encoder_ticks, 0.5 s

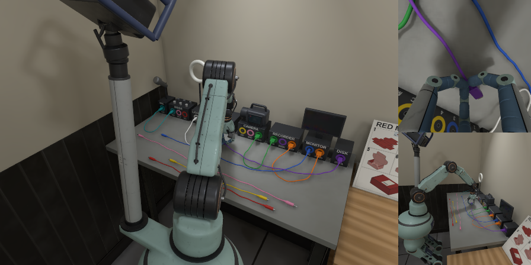R joints -19 40 87 -2 44 -82, 521 199 21, 2 4 -100, -21 98 3, 0, tips 0 0 131, 11 9 131, -9 5 130. Torso joints 269. Base. Camera -437 -279 786, 70 46 -54, 52 -85 -4
1827,2502,3037,2031,2545,1114,0,0,0,131,11,9,131,-9,5,130,269,0,0,2048

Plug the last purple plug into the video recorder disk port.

1823,2439,3023,2032,2623,1116,0,0,10,123,-4,-2,120,4,-2,120,269,0,0,2048
